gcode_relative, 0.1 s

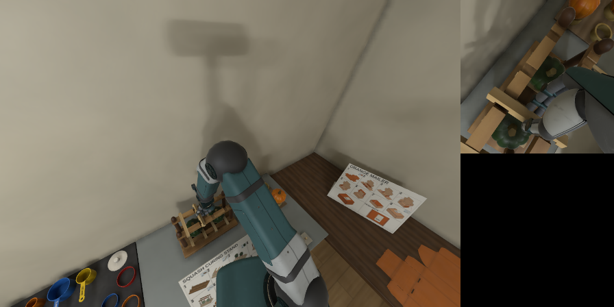R 422 300 224, -14 62 -77, 36 -70 -62, 11, tips 15 32 125, 23 58 126, 6 58 125. Base. Camera 23 167 1033, 73 -6 -68, -8 -100 0

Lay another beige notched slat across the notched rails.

G91 G1 X0.0 Y0.1 Z-0.4 A0.0 B0.0 C0.0 S0.0
M100 (thumb) -0.8 -5.0 1.2
M100 (index) 1.0 3.8 1.5
M100 (middle) 0.3 2.0 0.6
